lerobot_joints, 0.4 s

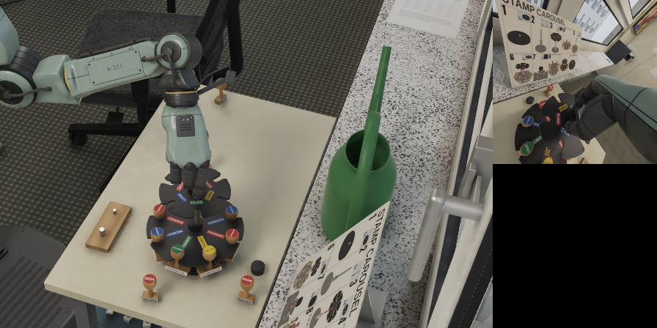R joints -21 16 99 -36 -101 64, 608 81 934, 0 0 -100, 58 -81 0, 12, tips 20 34 149, 21 76 150, 9 54 76, -13 52 67. Torso joints 724. Camera 1156 -827 2032, -31 64 -70, 88 47 4
{"j1.pos": -21.0, "j2.pos": 15.7, "j3.pos": 98.8, "j4.pos": -36.3, "j5.pos": -101.1, "j6.pos": 63.8, "grip.pos": 10, "thumb_x.pos": 19.8, "thumb_y.pos": 34.1, "thumb_z.pos": 148.6, "index_x.pos": 20.6, "index_y.pos": 76.4, "index_z.pos": 150.1, "middle_x.pos": 8.5, "middle_y.pos": 53.7, "middle_z.pos": 75.8, "ring_x.pos": -13.5, "ring_y.pos": 52.2, "ring_z.pos": 67.1, "t1.pos": 724.0}

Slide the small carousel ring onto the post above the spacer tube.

{"j1.pos": -21.0, "j2.pos": 15.0, "j3.pos": 97.1, "j4.pos": -36.1, "j5.pos": -99.1, "j6.pos": 65.3, "grip.pos": 0, "thumb_x.pos": 20.4, "thumb_y.pos": 43.1, "thumb_z.pos": 146.5, "index_x.pos": 21.8, "index_y.pos": 68.0, "index_z.pos": 147.5, "middle_x.pos": 8.5, "middle_y.pos": 53.7, "middle_z.pos": 75.7, "ring_x.pos": -13.5, "ring_y.pos": 52.3, "ring_z.pos": 67.1, "t1.pos": 724.1}
